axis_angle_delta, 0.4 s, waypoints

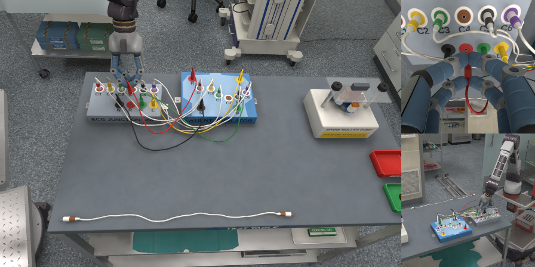R 763 53 123, -12 -35 -93, 95 -32 0, 0, tips 18 -5 146, 18 6 146, -18 8 146, -18 -9 147. Base. Camera 705 -570 767, 25 49 -84, 93 -35 8

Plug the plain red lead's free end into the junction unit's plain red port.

position: 0.0 0.0 -0.3; rotation: 0.04 0.51 0.86 0.4; thumb: 0.0 0.9 -0.4; index: 0.0 -1.3 -0.6; middle: 0.0 -1.3 -0.6; ring: 0.0 1.5 -0.7
base: 0.0 0.0 0.0
